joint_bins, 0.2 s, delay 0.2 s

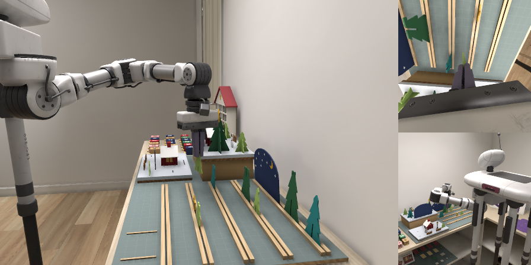R joints -59 103 89 117 78 85 15, 674 1 137, 0 0 -100, -95 -31 -1, 3. Torso joints 641. Base. Camera 571 -772 334, 13 98 -17, 99 -14 -1

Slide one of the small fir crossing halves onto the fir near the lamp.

115 132 125 136 123 127 102 0 128 128 128 128
